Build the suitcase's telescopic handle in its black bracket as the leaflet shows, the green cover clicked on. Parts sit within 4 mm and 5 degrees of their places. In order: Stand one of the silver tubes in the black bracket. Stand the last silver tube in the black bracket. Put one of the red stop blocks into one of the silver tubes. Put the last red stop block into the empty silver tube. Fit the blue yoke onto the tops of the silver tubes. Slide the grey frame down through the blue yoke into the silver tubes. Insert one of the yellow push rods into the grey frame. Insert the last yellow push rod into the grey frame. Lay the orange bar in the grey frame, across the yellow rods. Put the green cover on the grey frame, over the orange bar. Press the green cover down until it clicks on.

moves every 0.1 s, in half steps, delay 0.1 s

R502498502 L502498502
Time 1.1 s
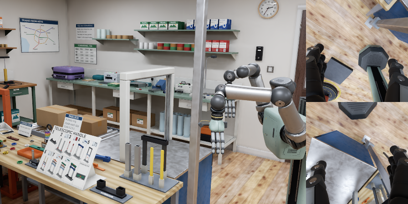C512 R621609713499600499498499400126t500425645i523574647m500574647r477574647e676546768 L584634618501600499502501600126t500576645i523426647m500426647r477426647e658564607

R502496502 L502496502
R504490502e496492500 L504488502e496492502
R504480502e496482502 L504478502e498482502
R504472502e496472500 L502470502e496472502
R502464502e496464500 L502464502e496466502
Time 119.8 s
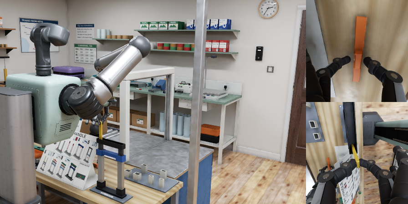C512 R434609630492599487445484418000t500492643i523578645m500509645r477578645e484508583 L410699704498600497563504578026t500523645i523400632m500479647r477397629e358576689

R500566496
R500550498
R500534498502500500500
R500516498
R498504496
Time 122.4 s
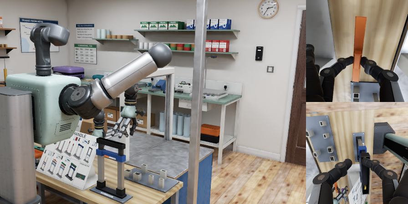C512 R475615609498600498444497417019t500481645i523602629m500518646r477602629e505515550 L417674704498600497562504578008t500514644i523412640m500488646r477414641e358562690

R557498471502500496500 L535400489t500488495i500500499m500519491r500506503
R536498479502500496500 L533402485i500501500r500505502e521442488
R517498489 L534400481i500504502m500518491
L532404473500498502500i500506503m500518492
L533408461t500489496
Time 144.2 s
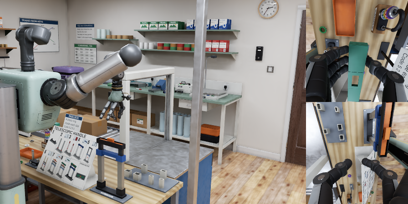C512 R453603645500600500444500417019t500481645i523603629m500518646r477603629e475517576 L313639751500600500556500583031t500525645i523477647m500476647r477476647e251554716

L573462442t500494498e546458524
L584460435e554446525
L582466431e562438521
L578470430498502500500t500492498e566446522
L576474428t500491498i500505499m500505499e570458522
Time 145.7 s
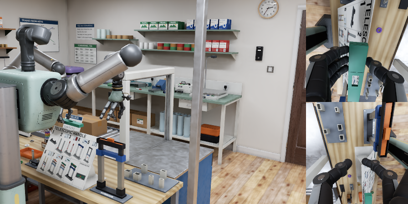C512 R453603645500600500444500417019t500481645i523603629m500518646r477603629e475517576 L368622689500600501557500582031t500525645i523477647m500477647r477477646e307521724

L537486401e589478471
L537486401e589480463
L535486401
L539486399
L542486405
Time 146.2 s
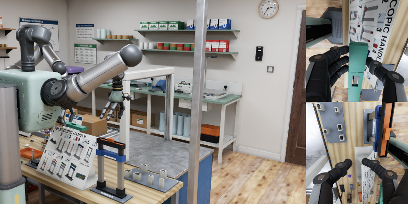C512 R454603645500600500444500417019t500481645i523603629m500518646r477603629e475517576 L379618662500600500557500582031t500525645i523477647m500477647r477477646e333515714

L546488412
L547490424
L543494441e552494450
L529496464e533496465
L516498481
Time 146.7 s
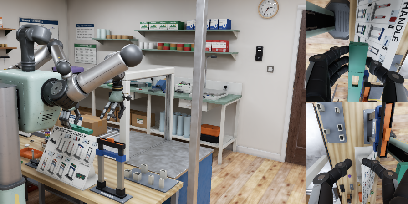C512 R454603645500600500444500417019t500481645i523603629m500518646r477603629e475517576 L392616641499600500557500582031t500525645i523477647m500477647r477477646e353513699

hold
hold
L496498500
hold
hold
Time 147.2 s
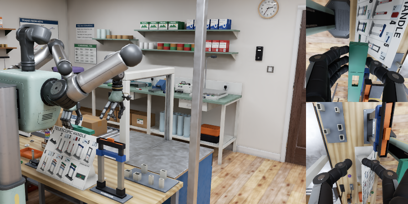C512 R454603645500600500444500417019t500481645i523603629m500518646r477603629e475516576 L393616640500600500557500582031t500525645i523477647m500477647r477477646e355513697

R496498498
R494496499 L494500501
hold
R494498501
hold
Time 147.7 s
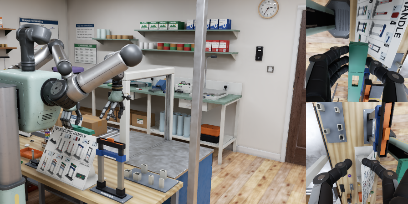C512 R453603645500600500444500417019t500481645i523603629m500518646r477603629e474516576 L393616640500600500557500582031t500525645i523477647m500477647r477477646e355513697

hold
hold
B500493500
B499482501
B499469501
B498459501
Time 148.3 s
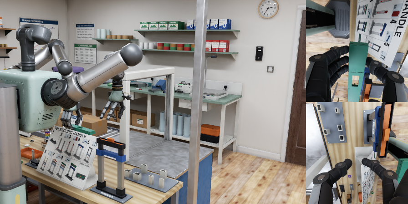C512 R454603644500600500444500417019t500481645i523603629m500518646r477603629e477516574 L394616639500600499557500582031t500525645i523477647m500477647r477477646e358513695

B498451501
B497447501
L498498498502500500500 B498446501
B498449501
B498455502
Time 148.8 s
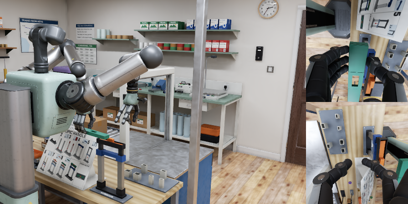C512 R477603627500600500445500417019t500481645i523603629m500518646r477603629e498516559 L417616622500600500557500582031t500525645i523477647m500477647r477477646e379513679

L494500503 B498464501
B499474501
B500488500
hold
hold
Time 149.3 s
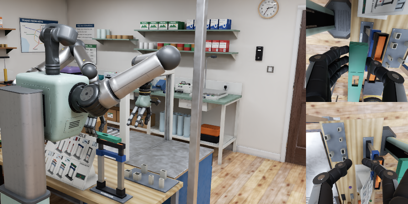C512 R491603617499600500445500416019t500481645i523603629m500518646r477603629e512516550 L431616611500600501556500583031t500525645i523477647m500477647r477477646e392513669

hold
L500498496
hold
hold
hold
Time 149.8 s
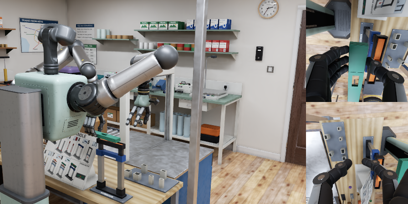C512 R490603618500600500445500416019t500481645i523603629m500518646r477603629e512516549 L430616612500600500557500582031t500525645i523477647m500477647r477477646e392513668

hold
hold
R496496500
R498488498
R498478498
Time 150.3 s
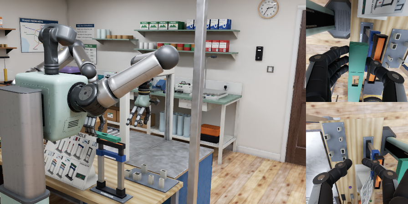C512 R490603618500600500445500416019t500481645i523603629m500518646r477603629e512516549 L430616612500600500557500582031t500525645i523477647m500477647r477477646e392513668

R498476498
R496478500
R496486500
R496494500
hold
